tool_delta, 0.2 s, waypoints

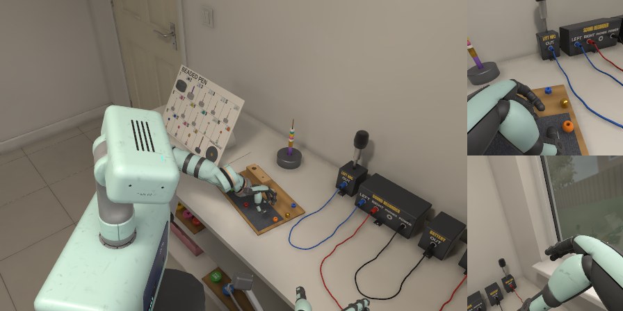R 151 543 331, 45 44 78, 90 -21 -39, 81, tips 13 -10 103, 18 89 104, 3 90 105. L 121 933 902, 42 82 -38, -67 0 -74, 17, tips 14 -19 90, 14 -60 91, 5 -37 62. Base. Camera 981, 0 62 79, 100 0 0

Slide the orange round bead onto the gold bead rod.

R500500500 L501500514t500500500i500500500m500500500 B500500500
